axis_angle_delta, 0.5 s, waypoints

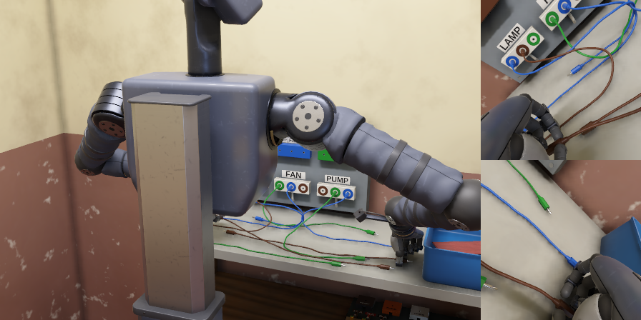R 398 -400 -4, 3 -9 -100, 100 -5 3, 7, tips 17 31 106, 18 63 108, 6 43 74, -10 40 66, -22 39 60. L 398 128 48, 3 8 -100, -100 7 -3, 0, tips 17 -37 105, 19 -57 107, 7 -44 63, -10 -43 56, -22 -42 51. Base. Camera -971 -456 673, 90 34 -28, 35 -94 -2

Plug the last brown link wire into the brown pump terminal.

right position: -0.1 0.0 -0.2; rotation: -0.05 0.99 0.14 0.1; gripper: 0.1; thumb: 0.0 0.4 0.1; index: 0.0 -0.4 0.0; middle: 0.0 0.0 -0.1; ring: 0.0 0.0 0.0; little: 0.1 0.0 0.0
left position: 0.0 0.0 0.0; rotation: 0.20 -0.72 -0.67 0.7; thumb: 0.4 -2.0 -1.3; index: 0.5 2.0 -1.5; middle: 0.0 0.0 0.0; ring: 0.0 0.0 0.0; little: 0.0 0.0 0.0
base: 0.0 0.0 0.0
